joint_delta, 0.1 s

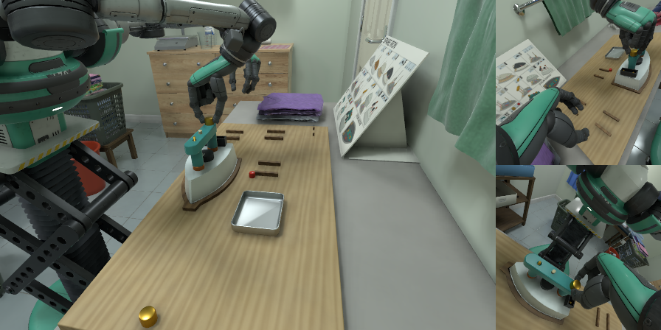R joints 109 -1 -106 56 -40 105 56, 443 45 154, -4 -1 -100, -100 -1 4, 6, tips 12 32 124, 15 61 125, 6 44 64, -10 41 57, -21 40 52. L joints 129 92 -119 113 110 -56 -9, 452 312 155, -13 -23 -96, -87 49 0, 36, tips 15 -21 125, 24 -73 126, 7 -72 126, -10 -40 66, -21 -39 59. Torso joints 219. Base. Camera 669 -533 364, -21 85 -48, 98 21 -4

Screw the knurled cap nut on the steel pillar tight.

R501501501499502499504494t508520493i503480492m500501499r499502499l500501500 L500500500500500500500501t500500500i500500500m500500500r500500500l500500500 B500500500
